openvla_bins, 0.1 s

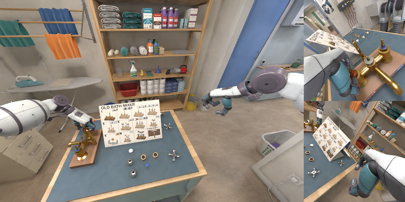R 334 54 562, -2 81 59, -60 -48 64, 18, tips 24 31 133, 26 85 135, 9 55 92. L -464 212 733, -1 82 57, -100 -3 2, 19, tips 24 -30 133, 25 -85 135, 9 -54 91. Base. Camera 708, 0 -81 -59

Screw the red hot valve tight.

128 128 128 128 128 128 39 128 128 128 128 128 128 128 128 128 127 128 128 128 99 107 38 128 128 128 128 130 128 128 128 128 128 128 128
